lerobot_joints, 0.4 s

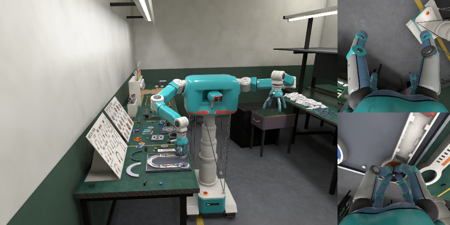R joints 67 48 -73 73 -97 76 60, 544 -291 824, 1 0 -100, -93 38 0, 10, tips 0 -11 122, 12 0 123, 0 12 123, -12 0 122. L joints 64 81 -39 114 -78 106 -40, 392 360 1072, 0 0 -100, 0 -100 0, 126, tips 0 73 123, 73 0 123, 0 -73 123, -73 0 123. Torso joints 441. Base. Camera 1867 -412 1516, -95 3 -30, 4 100 -2
{"right_j1.pos": 67.0, "right_j2.pos": 48.3, "right_j3.pos": -72.8, "right_j4.pos": 72.9, "right_j5.pos": -97.4, "right_j6.pos": 76.5, "right_j7.pos": 59.8, "right_grip.pos": 8, "right_thumb_x.pos": 0.0, "right_thumb_y.pos": -11.2, "right_thumb_z.pos": 122.4, "right_index_x.pos": 11.8, "right_index_y.pos": 0.0, "right_index_z.pos": 122.6, "right_middle_x.pos": 0.0, "right_middle_y.pos": 12.2, "right_middle_z.pos": 122.7, "right_ring_x.pos": -11.8, "right_ring_y.pos": 0.0, "right_ring_z.pos": 121.9, "left_j1.pos": 64.4, "left_j2.pos": 80.6, "left_j3.pos": -39.0, "left_j4.pos": 113.7, "left_j5.pos": -78.1, "left_j6.pos": 106.1, "left_j7.pos": -39.9, "left_grip.pos": 100, "left_thumb_x.pos": 0.0, "left_thumb_y.pos": 72.7, "left_thumb_z.pos": 123.1, "left_index_x.pos": 72.8, "left_index_y.pos": 0.0, "left_index_z.pos": 123.1, "left_middle_x.pos": 0.0, "left_middle_y.pos": -72.8, "left_middle_z.pos": 123.1, "left_ring_x.pos": -72.8, "left_ring_y.pos": 0.0, "left_ring_z.pos": 123.1, "t1.pos": 441.0, "forward.pos": 0.0, "left.pos": 0.0, "turn_left.pos": 0.0}

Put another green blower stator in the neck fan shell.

{"right_j1.pos": 66.0, "right_j2.pos": 46.9, "right_j3.pos": -73.3, "right_j4.pos": 70.8, "right_j5.pos": -97.8, "right_j6.pos": 75.3, "right_j7.pos": 58.8, "right_grip.pos": 0, "right_thumb_x.pos": 0.0, "right_thumb_y.pos": 8.9, "right_thumb_z.pos": 109.2, "right_index_x.pos": -17.5, "right_index_y.pos": 0.0, "right_index_z.pos": 101.3, "right_middle_x.pos": 1.0, "right_middle_y.pos": -17.7, "right_middle_z.pos": 100.7, "right_ring_x.pos": 15.4, "right_ring_y.pos": 0.0, "right_ring_z.pos": 102.2, "left_j1.pos": 64.7, "left_j2.pos": 80.1, "left_j3.pos": -39.3, "left_j4.pos": 113.2, "left_j5.pos": -78.4, "left_j6.pos": 106.4, "left_j7.pos": -39.9, "left_grip.pos": 100, "left_thumb_x.pos": 0.0, "left_thumb_y.pos": 72.7, "left_thumb_z.pos": 123.1, "left_index_x.pos": 72.8, "left_index_y.pos": 0.0, "left_index_z.pos": 123.1, "left_middle_x.pos": 0.0, "left_middle_y.pos": -72.8, "left_middle_z.pos": 123.1, "left_ring_x.pos": -72.8, "left_ring_y.pos": 0.0, "left_ring_z.pos": 123.1, "t1.pos": 440.3, "forward.pos": 0.1, "left.pos": 0.0, "turn_left.pos": 0.0}
